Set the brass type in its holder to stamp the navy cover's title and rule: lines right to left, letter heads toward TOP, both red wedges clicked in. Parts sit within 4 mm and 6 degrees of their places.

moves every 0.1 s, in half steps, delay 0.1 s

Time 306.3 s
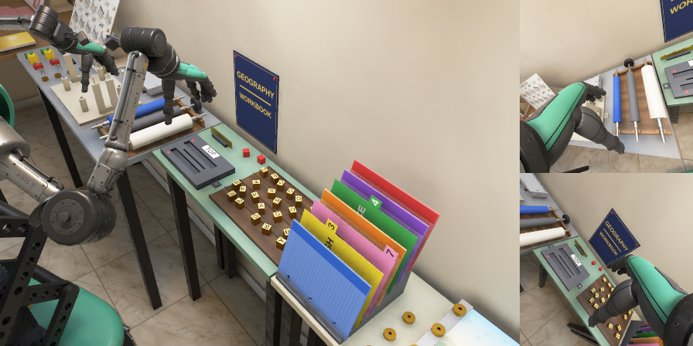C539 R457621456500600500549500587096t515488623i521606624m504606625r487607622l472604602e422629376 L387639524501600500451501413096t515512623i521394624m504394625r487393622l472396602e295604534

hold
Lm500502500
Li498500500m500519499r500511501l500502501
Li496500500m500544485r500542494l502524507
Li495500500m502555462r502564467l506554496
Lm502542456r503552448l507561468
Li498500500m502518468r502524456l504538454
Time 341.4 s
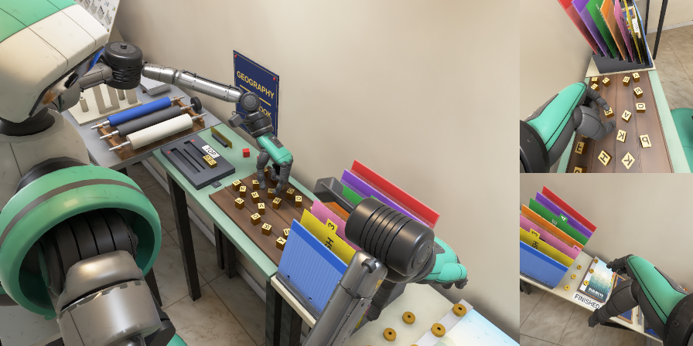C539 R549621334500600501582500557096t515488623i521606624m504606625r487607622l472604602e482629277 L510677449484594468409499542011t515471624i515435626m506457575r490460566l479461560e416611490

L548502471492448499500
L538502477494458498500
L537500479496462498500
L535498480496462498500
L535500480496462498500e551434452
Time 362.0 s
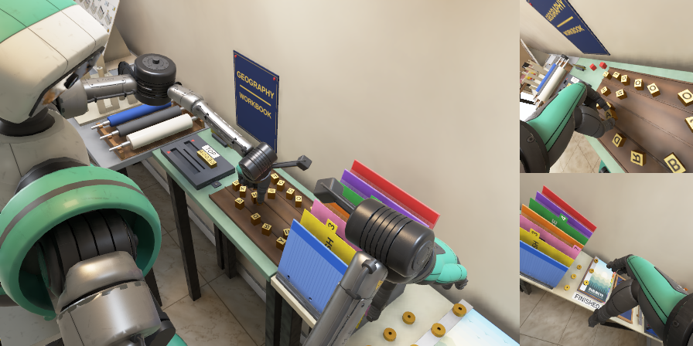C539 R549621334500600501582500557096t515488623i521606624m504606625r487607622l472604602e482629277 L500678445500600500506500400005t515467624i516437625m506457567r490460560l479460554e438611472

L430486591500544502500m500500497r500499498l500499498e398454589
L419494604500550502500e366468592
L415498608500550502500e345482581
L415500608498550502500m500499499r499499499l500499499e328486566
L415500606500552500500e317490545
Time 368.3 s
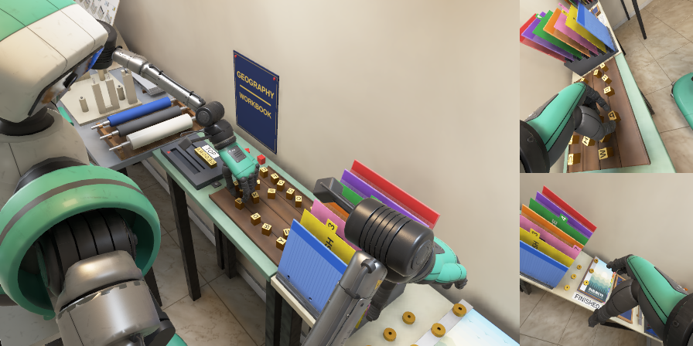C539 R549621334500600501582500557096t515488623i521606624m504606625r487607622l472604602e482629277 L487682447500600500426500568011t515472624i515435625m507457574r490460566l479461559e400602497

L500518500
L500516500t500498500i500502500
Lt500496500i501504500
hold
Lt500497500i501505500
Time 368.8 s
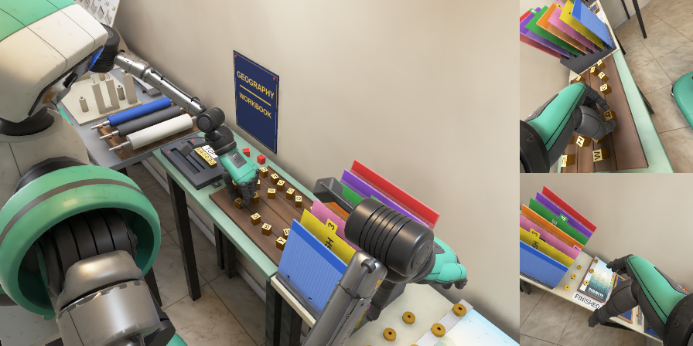C539 R549621334500600501582500557096t515488623i521606624m504606625r487607622l472604602e482629277 L487686447500600500426500567008t515470624i515437625m507457574r490460566l479461559e401604496

Lt500497499i500504499
Lt501491498i501509497m500500497r500500498l500499498
L500498500t502486496i502513495r500500497l501500497
L500490500i502512496m500500497l501500497e502488500
L500480500t501486496i502512496m500500497r500500497l501500497
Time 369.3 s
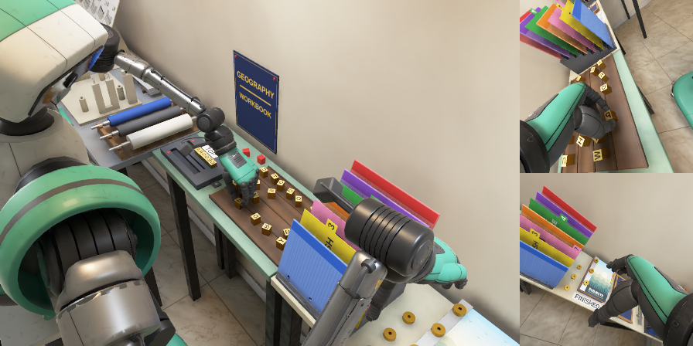C539 R549621334500600501582500557096t515488623i521606624m504606625r487607622l472604602e482629277 L487686447500600500426500567006t515469624i516439625m507456572r490460563l479461557e401604496

L498466504500498500500m500500497r500500497
L493456511500492502500t501486496m500500497l500500498
L484452527500482500500m500500497r500500497l500500498
L473458546500470500500
L459474571500454500500m500500497r500499497l500499498
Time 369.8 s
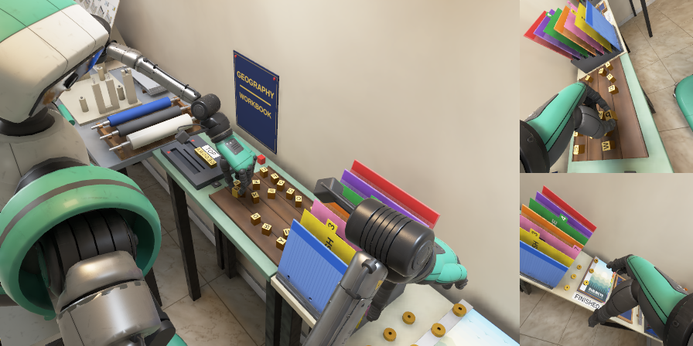C539 R549621334500600501582500557096t515488623i521606624m504606625r487607622l472604602e482629277 L485676451500600500421500561006t515469624i516439625m507456567r490460559l479461554e397599497

L448488588500442502500e404484507
L441496598500436502500m500500497e400498499
L439498601500434502500m500499498r499499499l500499499e395516493
L437496605502432500500e397526485
L435504603502430502500
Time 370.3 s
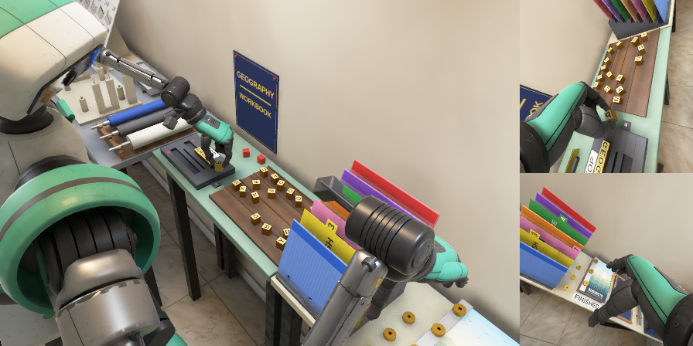C539 R549621334500600501582500557096t515488623i521606624m504606625r487607622l472604602e482628277 L472674474500600499401500514007t515469624i516439625m507456563r490459557l478459552e373597498

L439498607502430502500t502486496r500499499l500499499
L439500605500432502500
L443504596502436500500
L450514584502444502500
L462526565502456502500
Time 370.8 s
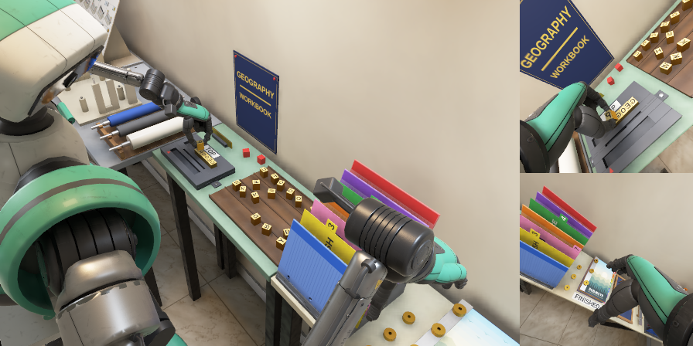C539 R549621334500600501582500557096t515488623i521606624m504606625r487607622l472604602e482629277 L458674497500600499408500461007t516469624i516439625m507455563r490458556l478458551e353603493

L473532546500470502500
L486532523500484500500
L495524508
hold
L500504500
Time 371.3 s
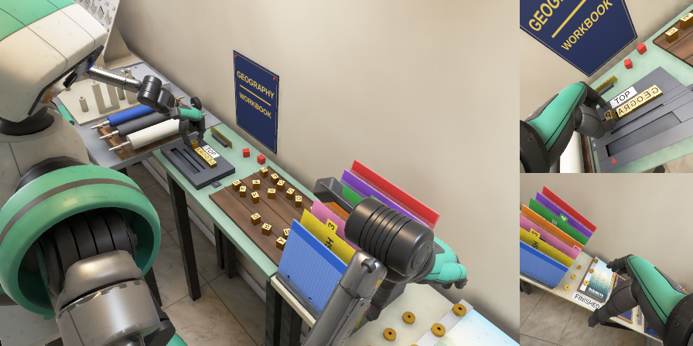C539 R549621334500600501582500557096t515488623i521606624m504606625r487607622l472604602e482629277 L452682508500600499420500441007t516469624i516439625m507455563r490458556l478458551e351604492

hold
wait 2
L504500496500494502500
L506502494498490504500
L506504496
L502506500
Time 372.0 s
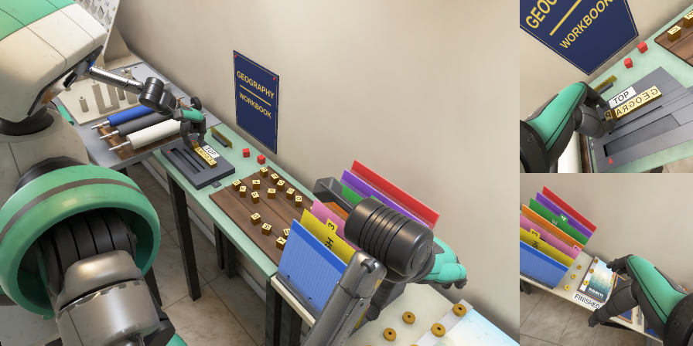C539 R549621334500600501582500557096t515488623i521606624m504606625r487607622l472604602e482629277 L452682507498600499422498437007t516469624i516439625m507455563r490458556l478458551e353604493

L500508500
L500510498
L500512498
L502512498
hold
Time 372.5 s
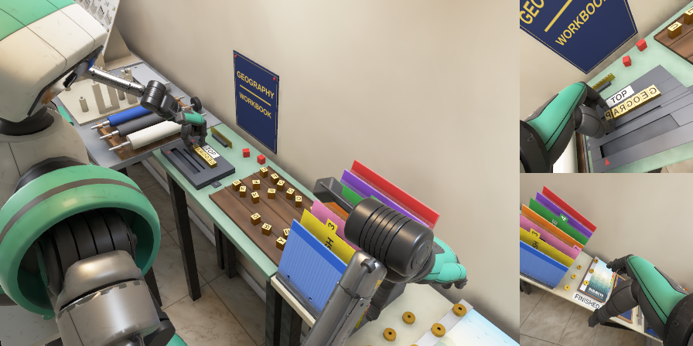C539 R549621334500600501582500557096t515488623i521606624m504606625r487607622l472604602e482629277 L453685507498600499422498437007t516469624i516439625m507455563r490458556l478458551e355604493

L500502498
hold
hold
hold
Lt501493498i500506498
Lt501500500i500501500
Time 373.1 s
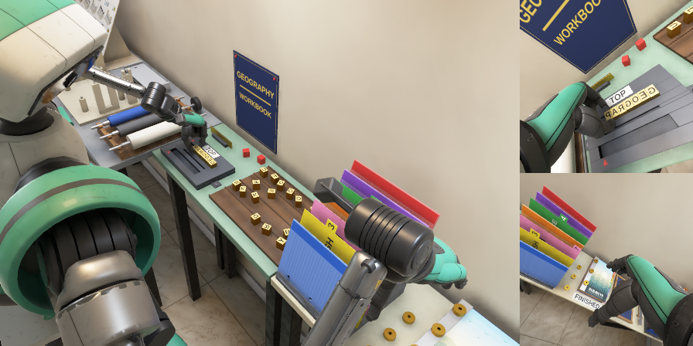C539 R549621334500600501582500557096t515488623i521606624m504606625r487607622l472604602e482629277 L453685506498600499422498437007t516469624i516439625m507455563r490458556l478458551e355604494

Lt500501500i500499500
Lt500502500i500499500
Lt500502500i500498500
Lt500502500i500498500
Lt500502500
Li500498500
L500494500i500499500
L500486500
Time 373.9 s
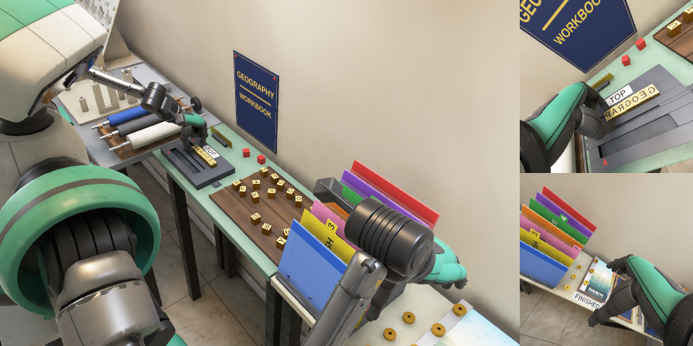C539 R549621334500600501582500557096t515488623i521606624m504606625r487607622l472604602e482629277 L453685506498600499422498437012t515472624i516435625m507455563r490458556l478458551e355604494

L506476496500502500500t500497500i500502500m499501511r500502510l501503509
L513466489500504500500t500492498i500507498m499501509r500502508l501503507
L528464476500510500500t500498500i500501500m500500509r500501508l501502507
L545470459500518500500t499502500i499498500m500500502r500500502l500500502e533486514
L564480441500524500500m500500502r500500502l500500502e556482520
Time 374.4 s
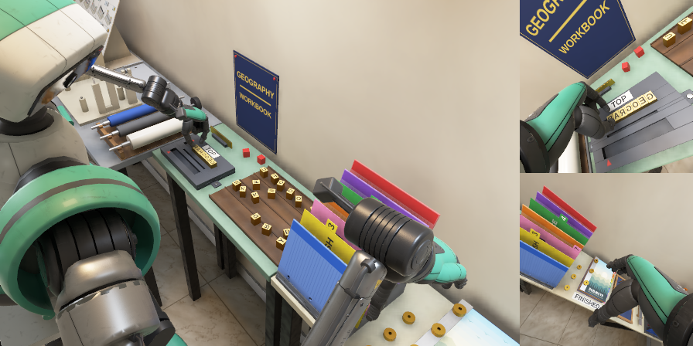C539 R549621334500600501582500557096t515488623i521606624m504606625r487607622l472604602e482629277 L455679504498600499420498440005t515468623i516438624m506457572r490460564l479461558e355603494

L579490428500530498500e578480523
L588498418500534498500e594488519
L592500415500536498500e599490515
L592500415500536498500e603490509
L590502415500536498500e606494501
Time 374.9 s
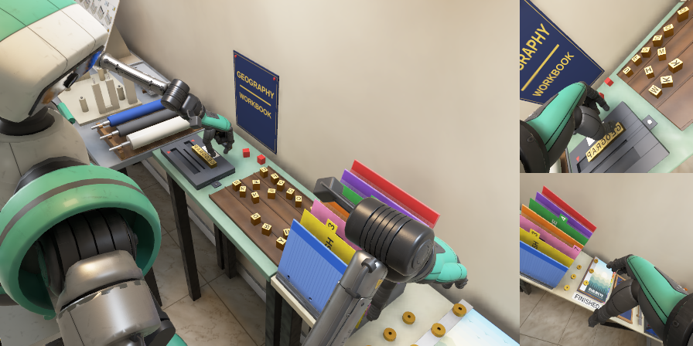C539 R549621334500600501582500557096t515488623i521606624m504606625r487607622l472604602e482629277 L475677486498600500407498463011t515472624i515435625m506456574r490460566l479461560e375599498

L587502422500532498500e596496495
L573510431500528498500e586500490
L554518448500522498500e565506489
L536516467500514498500e543508491
L519512483500508498500e524506494
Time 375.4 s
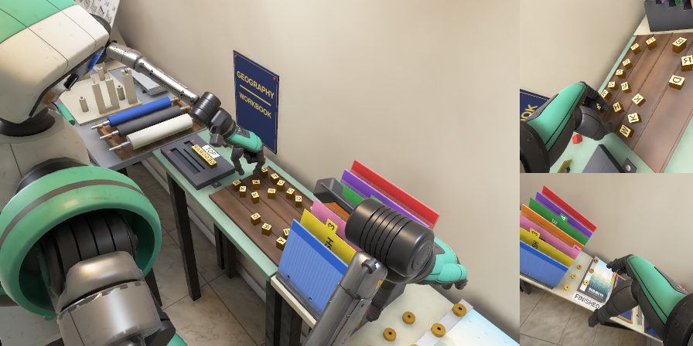C539 R549621334500600501582500557096t515488623i521606624m504606625r487607622l472604602e482629277 L495679468499600500401499488011t515472624i515435625m506456574r490460566l479461560e398599497

L508506493
hold
hold
hold
L504504500
L506510500
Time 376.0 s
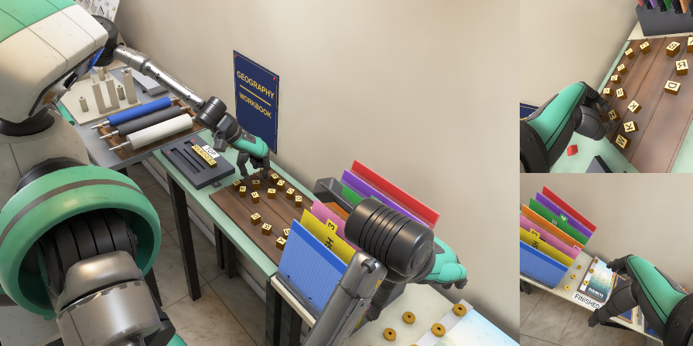C539 R549621334500600501582500557096t515488623i521606624m504606625r487607622l472604602e482629277 L497681466500600500400500492011t515472624i515435625m506456574r490460566l479461560e402599496

L506516500
L502518502
L500518502
L498514500t500498500i500501500
L500508500t500495500i500503500
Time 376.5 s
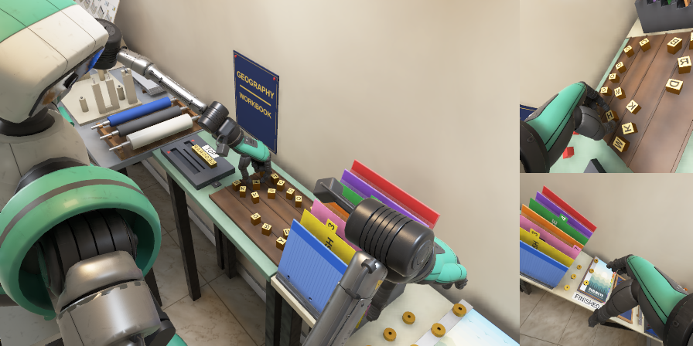C539 R549621334500600501582500557096t515488623i521606624m504606625r487607622l472604602e482629277 L498685466500600500400500492011t515472624i515435625m506456574r490460566l479461560e403601496

L500504500
Li500504500
Li500502500
Lt501493498i501507498m500500498r500500498l500500498
Lt502488496i502512496m500500497r500500497l501500497
Lt502487496i502513496m500500497
L500498500t501486496i502513496m500500497r500500497l501499497
L500490498m500500497r500500497
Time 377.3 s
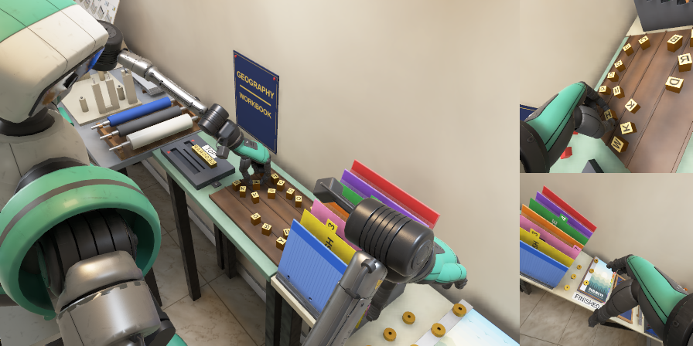C539 R549621334500600501582500557096t515488623i521606624m504606625r487607622l472604602e482629277 L498686466500600500400500492006t515468624i515438625m506456572r490460564l479461557e403602496

L498478500m500500497l501500498
L496464504500498500500m500500497r500500497l500500498
L491456511500496500500
L474454524500492500500t502487496m500500497r500499497l500500498
L453460541500486500500e443478510
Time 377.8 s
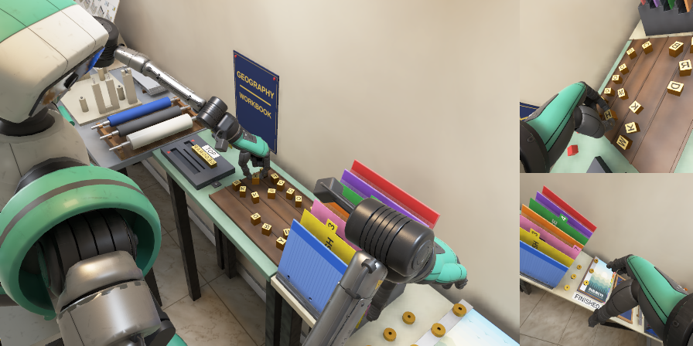C539 R549621334500600501582500557096t515488623i521606624m504606625r487607622l472604602e482629277 L498680467500600500400500491006t515467624i515438625m507456567r490460560l479460554e401600497

L430474563500478500500m500500497r500499498l500499498
L413486580500472500500
L400496591500468502500
L396498594500466502500t501487496m500499498r499499499l500499499
L396500596500466502500
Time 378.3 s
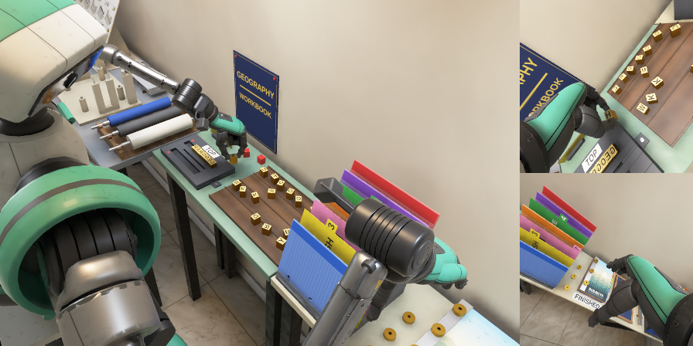C539 R549621334500600501582500557096t515488623i521606624m504606625r487607622l472604602e482629277 L480674483500600500404500471006t515467624i515438625m507456564r490459557l478459552e378598499

L398500593500468502500
L406506587500470502500
L415514576500472502500
L436524559500478502500
L457532541502486500500
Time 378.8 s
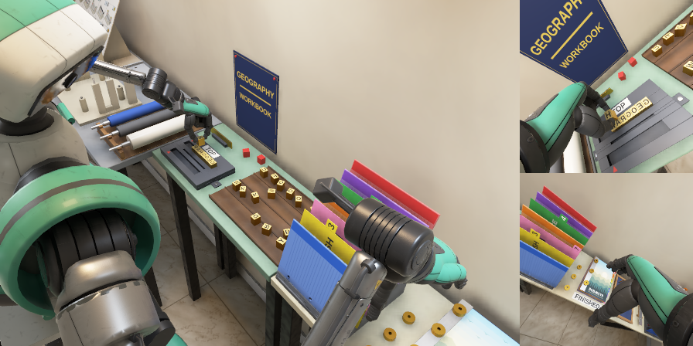C539 R549621334500600501582500557096t515488623i521606624m504606625r487607622l472604602e482629277 L455675505499600500416499446006t515467624i515438625m507455562r490458556l478459551e353603493

L477532522
L490524507500498500500
L498512500
hold
hold
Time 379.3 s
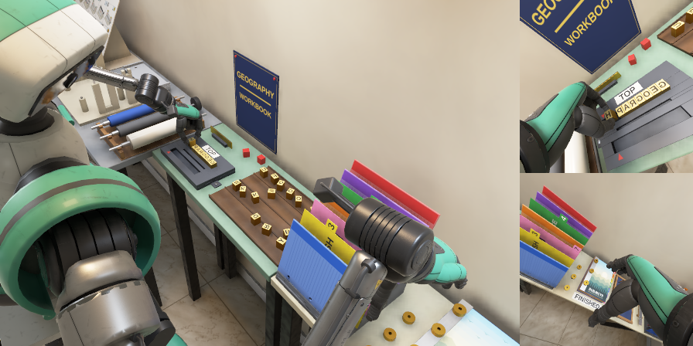C539 R549621334500600501582500557096t515488623i521606624m504606625r487607622l472604602e482629277 L449682511499600500419499441006t515467624i515438625m507455562r490458556l478459551e349604491

hold
L504500496502498500500
L506502494
L504506494
L502506498
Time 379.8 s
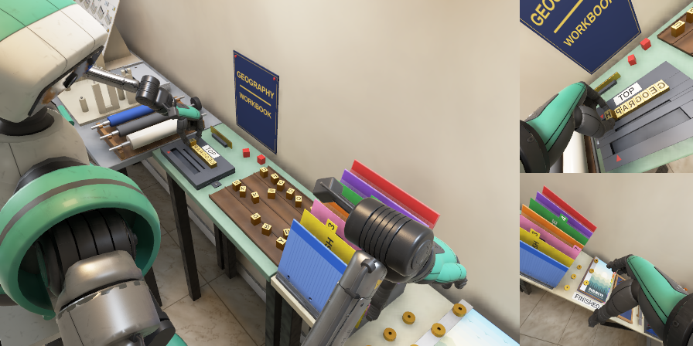C539 R549621334500600501582500557096t515488623i521606624m504606625r487607622l472604602e482629277 L450682510500600501420500440006t515467624i515438625m507455562r490458556l478459551e350604491

L500508500
L500510500
L500512498
L502512496500500498500
hold
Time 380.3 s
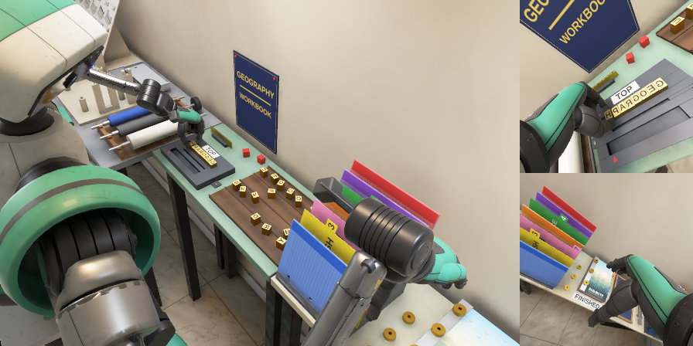C539 R549621334500600501582500557096t515488623i521606624m504606625r487607622l472604602e482629277 L450685510499600501420500440006t515467624i515438625m507455562r490458556l478459551e351604492

hold
L500500500
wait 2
Lt501493498i501507498
Lt500499500i500500501
Lt500501500i500499500
Lt500502500i500499500
Lt500502500i500498499
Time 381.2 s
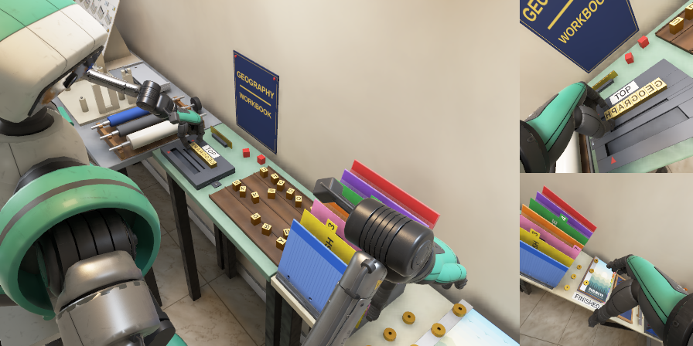C539 R549621334500600501582500557096t515488623i521606624m504606625r487607622l472604602e482629277 L450685510500600501420501440008t515469624i515436626m507455562r490458556l478459551e351604492

Lt500502500i500498500
Li500498500
Lt500502500i500499500m500501504r500500502l500501502
L500496500m500502507r500501504l501502505
L500486500t501502500m500501509l500501504
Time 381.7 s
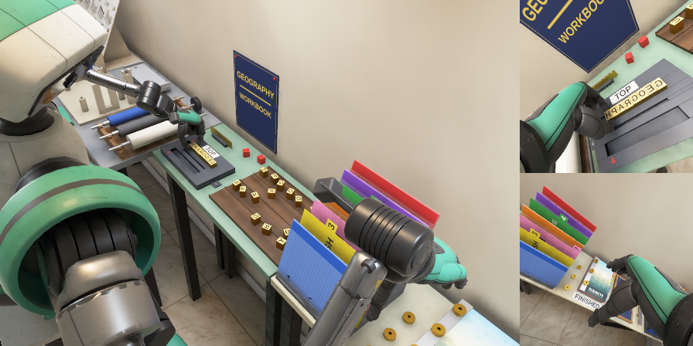C539 R549621334500600501582500557096t515488623i521606624m504606625r487607622l472604602e482629277 L450685510500600501420501440012t514472624i515434625m507456564r490458557l478459552e351604492

L504476496500502500500t501497500i500502500m500500508r500501508l501501506
L509466485500506500500t501492499i501506499m500499504r500501505l501500503
L520464469498512500500t500498500i500501500m499500503r500501504l501501504
L534468447496522498500t500502500r500500502
L549480426496530498500l500500501
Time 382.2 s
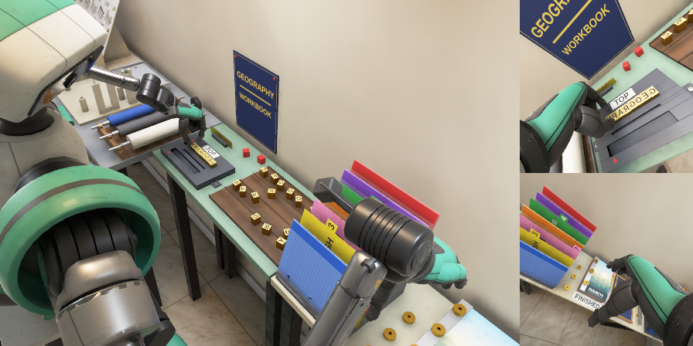C539 R549621334500600501582500557096t515488623i521606624m504606625r487607622l472604602e482629277 L452679507500600500418500443006t515467624i516437625m507457573r490460565l479461558e350604492

L560490410496538498500
L567498399494542498500e568486525
L569500393494544498500e576484525
L571500393494544498500
L569500393494544498500
